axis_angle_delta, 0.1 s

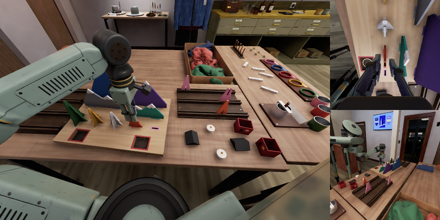R 562 -34 955, 0 0 -100, 86 -52 0, 22. Base. Camera 230 -31 1308, 63 -27 -73, -39 -92 0

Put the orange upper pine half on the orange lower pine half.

position: -0.9 -2.2 2.6; rotation: 0.00 0.00 1.00 0.5
base: 0.0 0.0 0.0
